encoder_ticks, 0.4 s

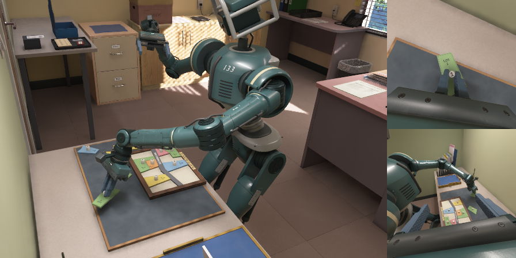R joints 10 61 38 125 -45 87 -35, 296 -256 434, 21 91 -35, 97 -17 15, 110. L joints 82 21 -102 73 -119 63 73, 622 120 77, 44 7 -90, 16 -99 0, 14. Torso joints 370. Base. Camera 787 1065 838, -41 -78 -48, -89 45 4
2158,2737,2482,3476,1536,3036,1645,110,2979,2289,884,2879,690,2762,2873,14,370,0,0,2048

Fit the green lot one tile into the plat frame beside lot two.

2158,2737,2482,3476,1536,3036,1645,110,2995,2416,868,3140,624,2758,2886,7,370,0,0,2048
